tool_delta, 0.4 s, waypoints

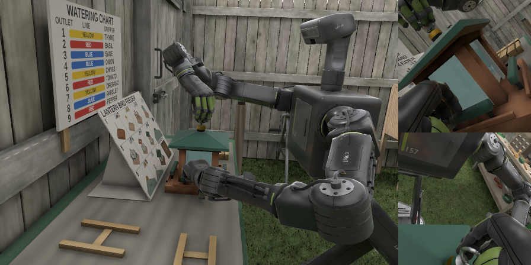R 19 213 977, 4 100 1, 75 -2 -66, 17, tips 15 29 125, 21 61 125, 5 63 125, -12 56 122, -28 61 109. L 13 403 873, -16 82 55, 23 57 -79, 25, tips 16 -19 107, 16 -75 108, 6 -43 74, -10 -40 66, -21 -39 60. Base. Camera 1271, 1 26 97, 100 -4 0

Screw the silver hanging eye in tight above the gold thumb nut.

R500499501499499499485t502510498i499492497m499498499r500501500l500500500 L500508509497500500485t500500500i501512499m500500500r500501500l500500500 B500500500
